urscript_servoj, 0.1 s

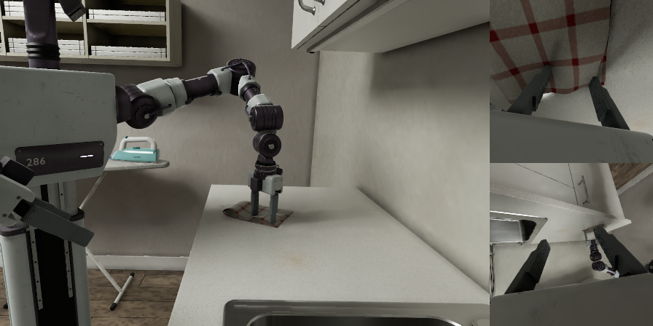R joints 107 59 -105 127 -35 21 80, 418 -81 171, 0 76 -64, -100 1 0, 85. L joints -21 110 -5 118 -57 4 26, 324 481 11, 0 0 -100, 99 -11 0, 68. Torso joints 745. Camera 920 -232 376, -68 71 -21, 72 69 3
servoj([1.8602, 1.0276, -1.8387, 2.2193, -0.6063, 0.3633, 1.3961]) # right
rq_move(48) # right
servoj([-0.3752, 1.9130, -0.0910, 2.0679, -1.0010, 0.0621, 0.4590]) # left
rq_move(89) # left
set_torso([0.745])

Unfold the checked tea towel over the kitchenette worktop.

servoj([1.8607, 1.0265, -1.8383, 2.2190, -0.6065, 0.3634, 1.3972]) # right
servoj([-0.3856, 1.9078, -0.0885, 2.0713, -0.9951, 0.0442, 0.4611]) # left
rq_move(109) # left
